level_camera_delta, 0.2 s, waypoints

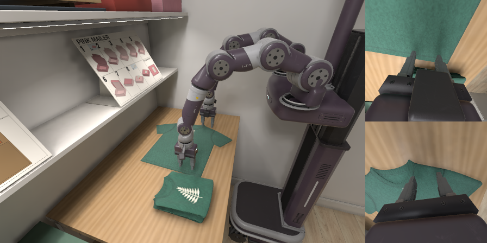R 139 609 964, 0 100 -1, 93 0 -37, 51. L -3 613 614, 1 100 0, 93 -1 -36, 51. Base. Camera 1410, -2 52 86, 100 4 0

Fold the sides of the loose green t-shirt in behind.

R499516500500500501500 L500516498500500500500
